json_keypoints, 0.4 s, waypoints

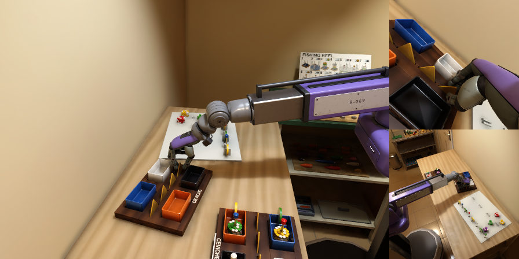R 748 195 50, 3 0 -100, 100 4 3, 12, tips 15 34 122, 24 61 122, 7 61 123, -9 32 78, -19 32 70. Base. Camera 522 957 599, 20 -87 -46, -97 -23 1
{"arm": {"points": [743.4, 194.5, 170.0, 731.6, 194.3, 49.5, 763.6, 195.6, 50.7], "thumb": [14.7, 34.1, 122.0], "index": [23.8, 61.0, 122.4], "middle": [6.5, 61.2, 123.0], "ring": [-9.1, 31.6, 78.3], "little": [-18.5, 32.0, 70.1]}, "base": [0.0, 0.0, 0.000]}

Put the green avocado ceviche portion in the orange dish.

{"arm": {"points": [745.2, 181.3, 216.2, 732.0, 182.3, 95.8, 764.6, 180.7, 96.6], "thumb": [14.8, 33.8, 122.1], "index": [23.8, 61.9, 123.2], "middle": [6.5, 61.3, 123.0], "ring": [-9.2, 31.6, 77.8], "little": [-18.0, 32.5, 69.7]}, "base": [0.0, -0.3, 0.000]}
